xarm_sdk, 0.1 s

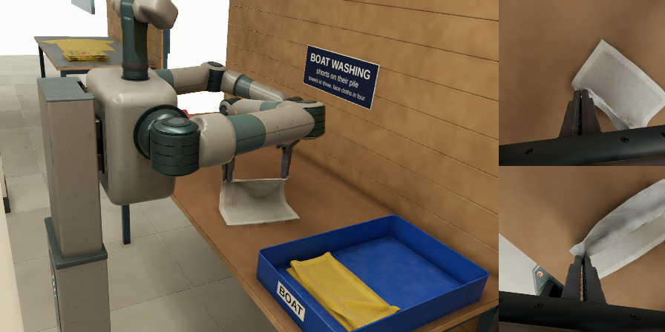R 431 192 932, 0 2 -100, 58 -81 -1, 5. L 653 156 932, 0 2 -100, -81 -58 -1, 2. Base. Camera -241 -1088 1611, 47 79 -40, 87 -48 8
right.set_servo_cartesian([431.1, 192.4, 931.8, -179.5, -0.7, 35.6])
right.set_gripper_position(31)
left.set_servo_cartesian([652.6, 156.3, 931.7, -179.2, 0.9, -54.4])
left.set_gripper_position(15)
base.move(0.0, 0.0, 0.0)

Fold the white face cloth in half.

right.set_servo_cartesian([427.8, 176.2, 918.8, -178.8, -1.0, 35.1])
right.set_gripper_position(20)
left.set_servo_cartesian([649.9, 140.9, 919.5, -178.8, 1.2, -54.3])
base.move(0.0, 0.1, 0.0)
